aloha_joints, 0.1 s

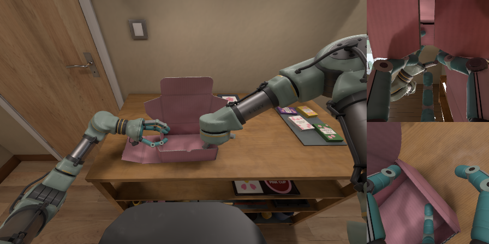R joints 111 20 -127 124 -152 94 68, 522 -140 77, 60 -23 -77, -79 -33 -52, 94, tips 0 -56 146, 48 28 146, -45 28 147. L joints 39 33 -29 93 -94 83 37, 509 69 98, 2 -96 -27, 86 15 -48, 36, tips 0 27 146, 19 -15 146, -23 -13 146. Torso joints 293. Base. Head -1 42. Camera 109 0 525, 74 -1 -67, -1 -100 0
[0.674, 0.573, -0.509, 1.625, -1.642, 1.452, 0.640, 0.25, 0.000, 0.027, 0.146, 0.019, -0.015, 0.146, -0.023, -0.013, 0.146, 1.940, 0.347, -2.212, 2.164, -2.658, 1.648, 1.187, 0.66, 0.000, -0.056, 0.146, 0.048, 0.028, 0.146, -0.045, 0.028, 0.147, 0.293, 0.000, 0.000, 0.000, -0.011, 0.733]

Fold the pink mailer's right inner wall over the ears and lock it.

[0.676, 0.572, -0.510, 1.624, -1.643, 1.453, 0.642, 0.27, 0.000, 0.027, 0.146, 0.023, -0.013, 0.146, -0.022, -0.013, 0.146, 1.940, 0.347, -2.213, 2.163, -2.655, 1.647, 1.183, 0.65, 0.000, -0.056, 0.146, 0.048, 0.028, 0.146, -0.041, 0.028, 0.147, 0.293, 0.000, 0.000, 0.000, -0.013, 0.731]
